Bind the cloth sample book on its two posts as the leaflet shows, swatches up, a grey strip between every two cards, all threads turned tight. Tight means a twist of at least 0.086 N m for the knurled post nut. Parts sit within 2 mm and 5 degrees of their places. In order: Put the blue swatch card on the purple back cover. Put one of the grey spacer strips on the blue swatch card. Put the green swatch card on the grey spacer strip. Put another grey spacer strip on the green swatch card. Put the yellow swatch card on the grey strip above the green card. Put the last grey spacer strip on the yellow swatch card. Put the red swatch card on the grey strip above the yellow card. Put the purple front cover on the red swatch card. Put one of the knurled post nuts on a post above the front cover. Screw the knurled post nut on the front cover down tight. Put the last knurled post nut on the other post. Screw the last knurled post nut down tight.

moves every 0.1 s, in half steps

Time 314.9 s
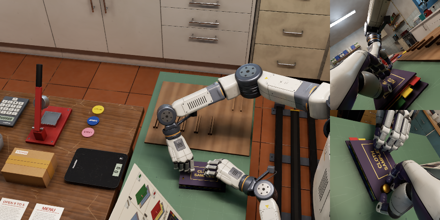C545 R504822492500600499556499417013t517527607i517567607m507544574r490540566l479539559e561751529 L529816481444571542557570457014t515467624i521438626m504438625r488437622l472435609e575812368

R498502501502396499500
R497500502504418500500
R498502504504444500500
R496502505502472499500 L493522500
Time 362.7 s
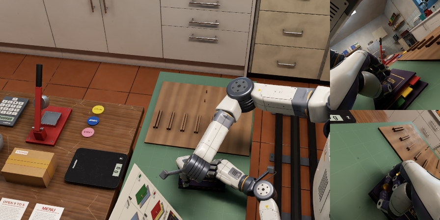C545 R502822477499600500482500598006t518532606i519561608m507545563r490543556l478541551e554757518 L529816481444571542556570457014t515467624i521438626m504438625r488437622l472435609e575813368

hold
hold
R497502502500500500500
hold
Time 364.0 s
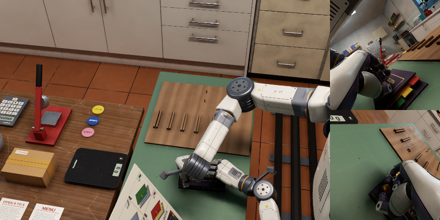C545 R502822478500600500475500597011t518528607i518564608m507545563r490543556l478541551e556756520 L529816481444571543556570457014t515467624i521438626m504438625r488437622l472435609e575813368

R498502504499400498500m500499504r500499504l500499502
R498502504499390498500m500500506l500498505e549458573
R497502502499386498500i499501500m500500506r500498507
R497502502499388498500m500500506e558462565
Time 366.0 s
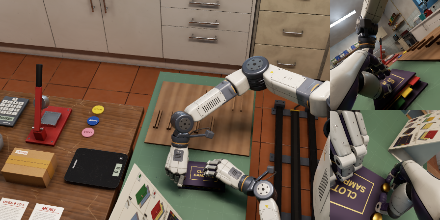C545 R501822477500600501491501400013t518527606i517567607m507543574r490541566l478539559e568750536 L529816481444571542556570457014t515467623i521438626m504438625r488437622l472435609e575813368

R497502499499388498500e429512421
R499502498500388500500
R499500498500388500500e430494407
R499502498502388499500e439484406
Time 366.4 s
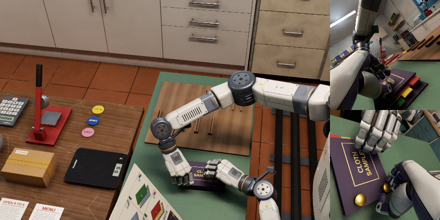C545 R501822477500600499557499418014t517527607i517567607m507543574r490541566l478539559e554752520 L529816481444571542556570457014t515467623i521438626m504438625r488437622l472435609e575813368

R498500501503390501500
R498502501504410500500
R498500504504436500500e476486456 L497522499
R496502505504464500500
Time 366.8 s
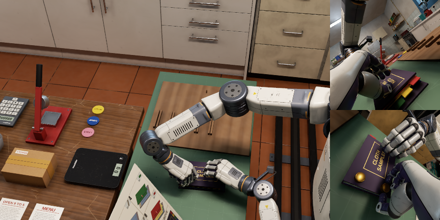C545 R501822476500600499596499472014t517527607i517567607m507543574r490541566l478539559e546749506 L529816481444571542556570457014t515467623i521438626m504438625r488437622l472435609e575813368

hold
R497502502500498500500
hold
Lt497528502
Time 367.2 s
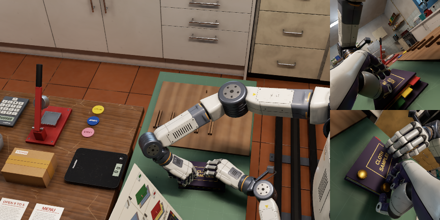C545 R501822477500600500598500483014t517527607i517567607m507543574r490541566l478539559e546749505 L529816481444571542556570457015t515467624i521438626m504438625r488437622l472435609e575813368

Rt501505500i501495501
R498504501500502500500
Ri500495500
R498504501500504500500i500499499
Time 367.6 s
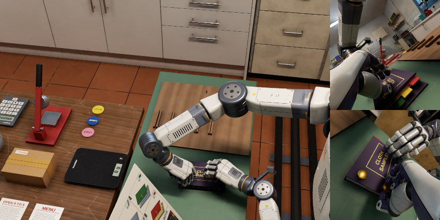C545 R501822477500600500598500482008t518531607i518563608m507543574r490541566l478539559e546749505 L529816481444571542556570457014t515467623i521438626m504438625r488437622l472435609e575813368

Rt499499499i500497499
R498502501500504500500t500502497i501494497m500500498r500500498l501500499
R497502502500516500500t501506496i502491496m500500497r500500497l501500497
R497502502500538500500t501507497i502491496m500500497
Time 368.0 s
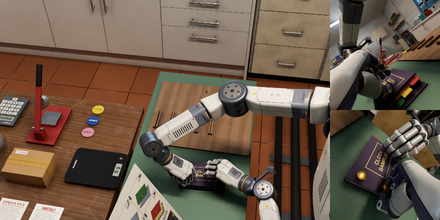C545 R501823477500600500597500476006t518531605i518562607m507543573r490541564l479539558e546749506 L529816481444571542556570457014t515467623i521438626m504438625r488437622l472435609e575813368

R495502503500566500500t501508497i502490496m500500497r500500497
R495502503500592500500m500500497r500500497l501501498e535504565
R495502503500606500500m500500497l501501498 Lt498528502
R496502505499612498500m500500497r500500497l500501498e559500590
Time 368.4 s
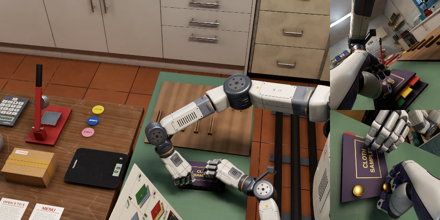C545 R501822477500600501568501427005t518532606i519561608m507544569r490541561l479540555e552750518 L529816481444571542556570457015t515467623i521438626m504438625r488437622l472435609e575813368

R496502505497614499500m500500497l500500498
R496504505498612501500m500500497r500501497l500500498
R498504504498610501500e573484578
R498504504498608501500m500500497r500501498l500501498
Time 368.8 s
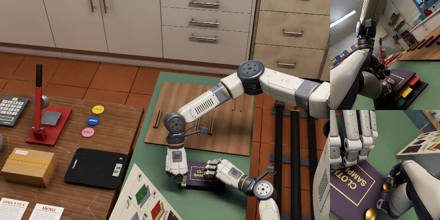C545 R501823477501600501496501400005t518532606i519561608m507544566r490541558l479540553e566749535 L529816481444571542556570457015t515467623i521438626m504438625r488437622l472435609e575813368

R498502504498598501500e541454545
R497502502498578501500m500501498r500501498
R497502502500560500500
R497504502500552500500
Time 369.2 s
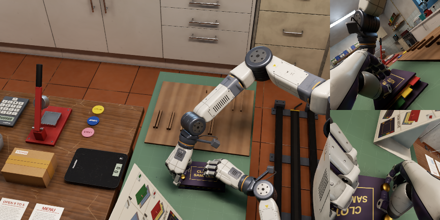C545 R501823478500600500445500416005t518532606i519561608m507544563r490542557l478541551e572740542 L529816481444571542556570457015t515467623i521438626m504438625r488437622l472435609e575812368

R498504501500550500500
R498502501500550500500e505492504
R498502501500552500500
R497504502500554500500
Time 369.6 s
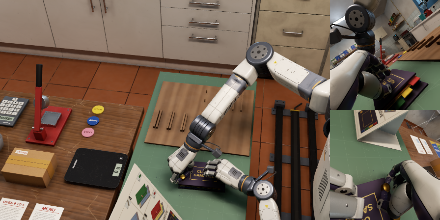C545 R501823478500600500417500444005t518532606i519561608m507545563r490542556l478541551e574738543 L529816481444571542556570457015t515468623i521438626m504438625r488437622l472435609e575812368

R497504502500556500500 Lt498527503
R497504502500570500500
R497502502500588500500e487546482
R497502502500604500500 Lt499527502
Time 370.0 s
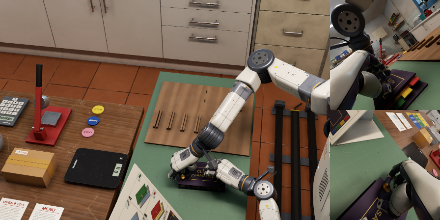C545 R501823478500600499401500489005t518532606i519561608m507545563r490542556l478541551e575746542 L529816481444571542556570457014t514467624i521438626m504438625r488437622l472435609e575813368

R497502502502610499500e452542452
R497502502502612499500
R498502501502614499500e438538428
R498502501502614499500
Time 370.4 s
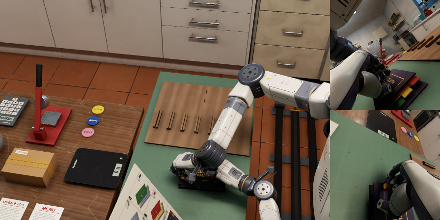C545 R502823478499600499422500563005t518532606i519561608m507545563r490542556l478541551e565754532 L529816481444571542556570457014t515467624i521438626m504438625r488437622l472435609e575813368

R498502501503614498500
R498502501502598496500e460534430
R498502501501576497500e462504446
R498502501501548497500
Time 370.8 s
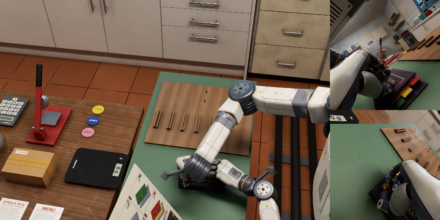C545 R502823477499600500479500598005t517532606i519561608m507545563r490542556l478541551e556760518 L529816481444571542556570457014t515467624i521438626m504438625r488437622l472435609e575813368

R498502501501522497500
hold
Lt499528502
hold
Rt502505497i501493497r500501500 Lt499528501
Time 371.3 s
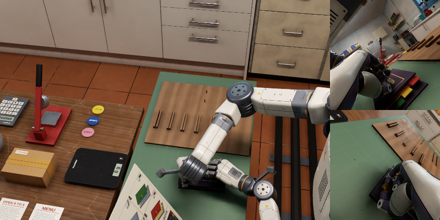C545 R502823477499600500488500599005t517532606i519561608m507545563r490542556l478541551e555760516 L529816481444571542556570457014t515467624i521438626m504438625r488437622l472435609e575813368

Rt500502499i500498499r500501500
R498500504500498496500t500499500i500501500r500499500
Rt500496501i500503500r500499500
R498500504499492498500t500494501i500504500 Lt498528503
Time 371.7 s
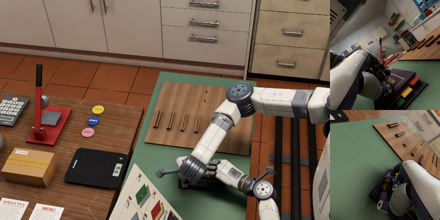C545 R502822478500600500487500599009t517529607i519563608m507545563r490542556l478541551e555760516 L529816481444571542556570457015t515467622i521438626m504438625r488437622l472435609e575813368

R499500503499470498500e505480520 L499522498
R499502503499444498500t500498499i499503500m500500501r500500501l500500501
R498502504499418498500m500499505r500500503l500500503
R498502504499400498500m500500506r500499503l500499503
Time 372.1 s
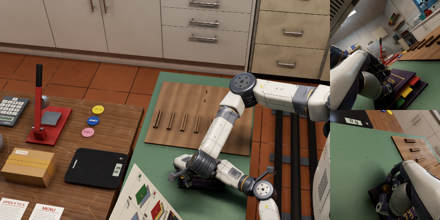C545 R501822478500600500445500584014t517526606i518567608m507544566r490542558l478541553e558755523 L529816481444571542556570457015t515467623i521438626m504438625r488437622l472435609e575813368

R498502504500392500500m500500506r500499507l501498505e548458572
R497502502500388500500m500500506l500499503
R497502502499388498500m500499505l500500503 Lt499527503
R498502501499390498500r500500502l500500502e555462556 Lt499526503
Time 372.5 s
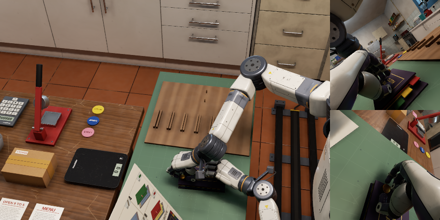C545 R501822478501600501402501520014t517526606i518567608m507543573r490541564l478540557e568748537 L529816481444571542556570457014t515467623i521438626m504438625r488437622l472435609e575813368

R497502502497394499500r500500502
R496502500497400499500e522450524 Lt499525504
R496500500497420499500l501500501
R496500500497442499500e489444497 Lt500524504
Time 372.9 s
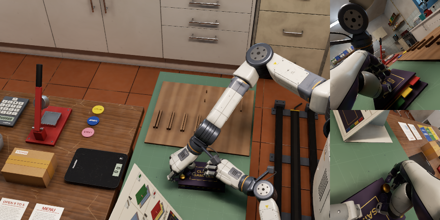C545 R501822478501600501410501457014t517526606i517569609m507543574r490541566l479540559e573738543 L529816481444571542556570457014t515466624i521438626m504438625r488437622l472435609e575813368

R498502501497454499500
R498502501497460499500i500497498 Lt499525502
R498502501500460500500l500499501 Lt499526502
R497502499500458500500
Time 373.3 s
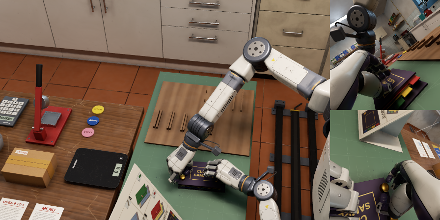C545 R500822478500600501426501433015t517526606i517570609m507543574r490541566l479539559e570730540 L529816481444571542557570457013t515466624i521438626m504438625r488437622l472435609e575813368

R501502497499452498500i501495498e512546509 Lt499526502
R502502496499450498500e519570512
R499502503499448498500i500500501 Lt498527502
R497502502499444498500i500501501
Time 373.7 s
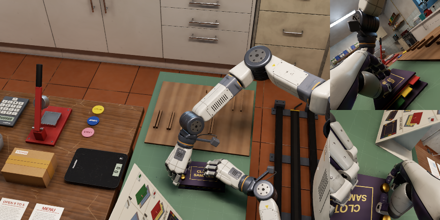C545 R501822478501600501454501411013t517526606i517566608m507543574r490541566l479539560e571740541 L529816481444571542556570457013t515466624i521438626m504438625r488437622l472435609e575813368

R497504499499428498500 Lt498527502
R498504497498410501500i500501500e461536458
R497502499498398501500
R497502499500392500500t500500501 Lt498527502
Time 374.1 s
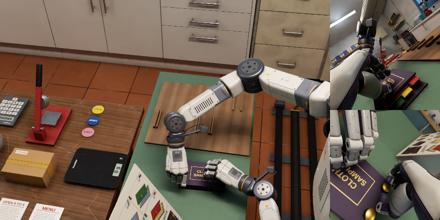C545 R501822477500600500507500400013t517527606i517567608m507543574r490541566l479539560e564748534 L529816481444571542556570457014t515467623i521438626m504438625r488437622l472435609e575813368

R499504498502388499500e426510412 Lt498527502
R499502498502386499500
R499500498502388499500e435494404
R500502500502390499500 Lt498528503
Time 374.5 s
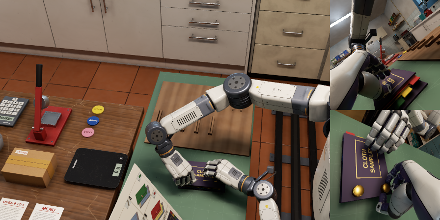C545 R501822476500600499582499442013t517527607i517567608m507543574r490541566l479539560e551749516 L529816481444571542556570457014t515467623i521438626m504438625r488437622l472435609e575813368

R499500503502406499500
R498500504502428499500
R498502504504458500500
hold
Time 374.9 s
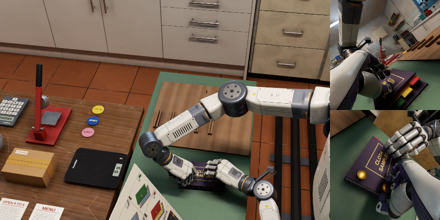C545 R501822476500600499598499481013t517527607i517567608m507543574r490541566l479539560e546749505 L529816481444571542556570457014t515467624i521438626m504438625r488437622l472435609e575813368

hold
R497502502500500500500
R497502502
hold
Rt500505500i500495500
R498504501500502500500
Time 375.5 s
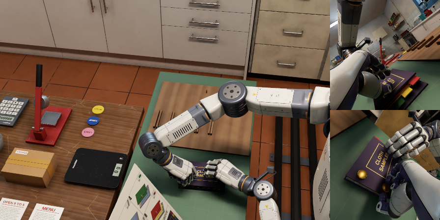C545 R501822476500600500599500483012t517527607i517566608m507543574r490541566l479539560e545748505 L529816481444571542556570457014t515467624i521438626m504438625r488437622l472435609e575813368

Ri500495500 Lt498528502
R497504502500502500500
R498504504500504500500t501500498i501497498
Rt501503497i501494497m500500498r500500497l500501498
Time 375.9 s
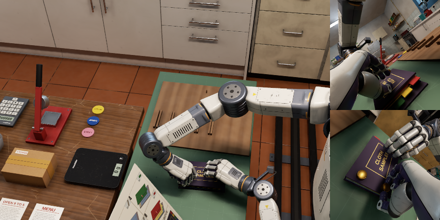C545 R501822477500600500598500480007t517531606i518563608m507543574r490541566l479539560e546749505 L529816481444571542556570457014t515467623i521438626m504438625r488437622l472435609e575813368

R497502502500512500500t501507496i502491495m500500497l501500497e500494504
R497502502500534500500t501506498i501493497m500500497
R495502503500560500500t501506498i501493497m500500497r500500497l501501497
R495502503500588500500i501492496m500500497l501500497e530506561
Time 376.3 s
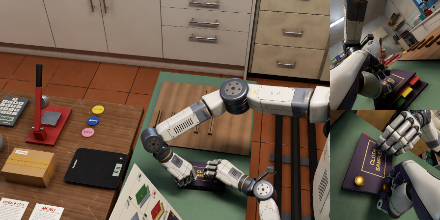C545 R501823477500600501591500459006t517532606i518562607m507543570r490541563l479539557e547749509 L529816481444571542556570457014t515467623i521438626m504438625r488437622l472435609e575813368

R495502503500604500500t501507497i502490496m500500497r500500497
R496502505498612501500t501508497m500500497r499500497l500500498e560502595 Lt498529502
R496502505498612501500
R498502504498612501500m500500497r500501497l500500498e573492589
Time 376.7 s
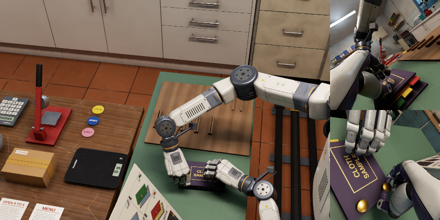C545 R500823477500600501539501408005t518532606i518561607m507543567r490540559l479540554e558749526 L529816481444571542556570457014t515467623i521438626m504438625r488437622l472435609e575813368

R498502504498612501500
R499502505498606501500m500501497r500501498l500501498e561472566 Lt498528503
R498502504498598501500 Lt498527503
R499502503498576501500e524454528
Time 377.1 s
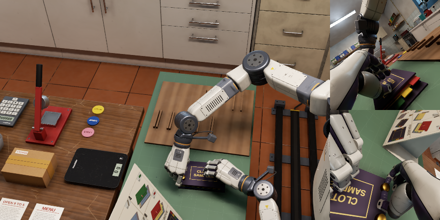C545 R500823478501600501466501406005t517532606i519561607m507544563r490541557l479540552e570744539 L529816481444571542556570457014t515467624i521438626m504438625r488437622l472435609e575813368

R498502501498556501500m500501499r500501499l500501499
R498502501498544501500
R498502501500542500500e492450498
R498502501500542500500e480436486
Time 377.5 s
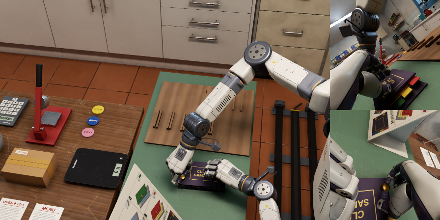C545 R501823478500600500432500427006t517532606i519561608m507545563r490542556l478541551e571735541 L529816481444571542556570457014t514467624i521438626m504438625r488437622l472435609e575813368

R498502501500540500500 Lt499528502
R498502501500538500500e489468490
R498502501500538500500
R498502501500538500500
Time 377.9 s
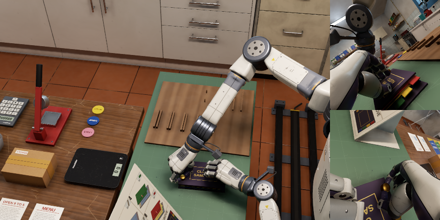C545 R501823478500600500415500447006t517532606i519561608m507545563r490542556l478541551e569728540 L529816481444571542556570457014t515466624i521438626m504438625r488437622l472435609e575813368

R497502502500538500500
R497502502500538500500
R497504502500556500500t502507497i501492496r499501500l500501500e507540503
R497504502500584500500t502508496i501491495
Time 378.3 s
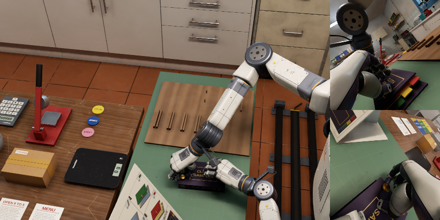C545 R501823478500600500402500480006t518532606i518561608m507545563r490543556l478542551e572737542 L529816481444571542556570457014t515467624i521438626m504438625r488437622l472435609e575813368

R498502501500604500500e471546471
R498502501500610500500
R498502501502614499500
R498502501502614499500e440538431 Lt498529502
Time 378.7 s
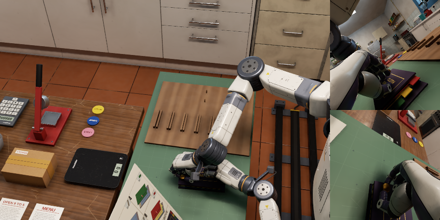C545 R502823478500600499416500555006t518532606i518561608m507545563r490543556l478542551e565746535 L529816481444571542556570457014t515467624i521438626m504438625r488437622l472435609e575813368

R498502501502614499500 Lt498529501
R496502500502612499500e449538423
R497502499501598497500
R498502501501576497500
